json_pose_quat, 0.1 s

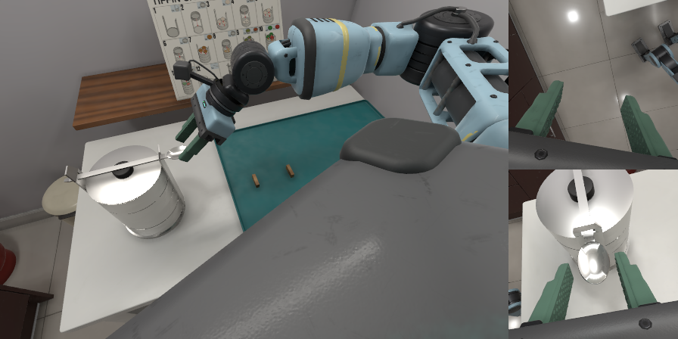R 496 -130 217, 25 67 -70, 94 -35 0, 46. L 368 339 317, -1 0 -100, -74 -67 0, 62. Base. Head -39 54. Camera 160 -46 568, 46 -37 -81, -63 -78 0
{"right": {"position": [0.496, -0.130, 0.217], "rotation": [0.221, -0.757, -0.525, -0.321], "gripper": 0.046}, "left": {"position": [0.368, 0.339, 0.317], "rotation": [0.001, 0.915, -0.404, -0.003], "gripper": 0.062}, "base": [0.000, 0.000, 0.000], "head": [-0.680, 0.943]}

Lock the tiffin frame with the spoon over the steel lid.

{"right": {"position": [0.485, -0.159, 0.247], "rotation": [0.221, -0.757, -0.525, -0.320]}, "left": {"position": [0.368, 0.339, 0.318]}}
